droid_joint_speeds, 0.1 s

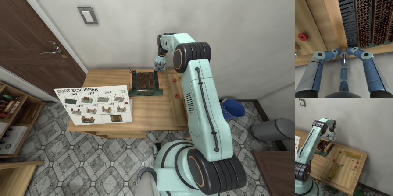R joints -9 58 55 0 61 -40, 654 108 107, 1 1 -100, 65 76 1, 17, tips 0 -16 146, 14 7 147, -15 9 146. Torso joints 308. Base. Head 0 62. Camera 34 210 741, 47 0 -88, 0 -100 0

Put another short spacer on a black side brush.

[0.00, 0.02, -0.03, 0.00, 0.00, 0.00, 0.99, 0.000, 0.000, 0.000, 0.000, 0.000, 0.000, 0.000, 0.000, 0.000, 0.000, 0.000, 0.000, 0.00, 0.00, 0.00]
